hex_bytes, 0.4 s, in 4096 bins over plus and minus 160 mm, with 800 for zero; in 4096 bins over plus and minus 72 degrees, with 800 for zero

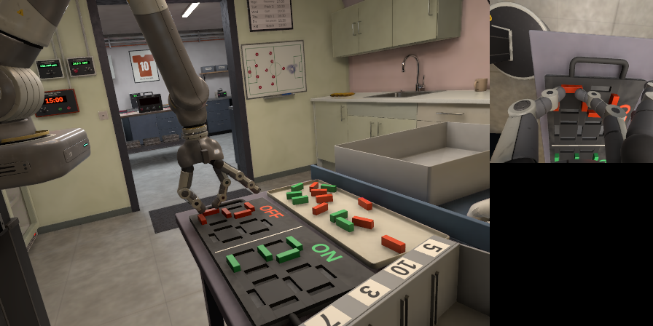R -128 291 776, 4 100 1, 92 -4 38, 16, tips 0 -23 176, 30 125 157, 0 16 176, -30 124 157. Camera 337, -3 24 97, 99 11 0

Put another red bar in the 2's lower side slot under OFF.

80180477F800800800A5980079580280080080080085F7FA800800800
